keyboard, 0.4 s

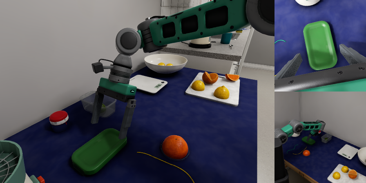R -97 316 361, -26 89 -37, -82 0 58, 110. Camera 388, -1 47 88, 100 2 0

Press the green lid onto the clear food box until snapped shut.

> a8 f18 s12 k1 j1
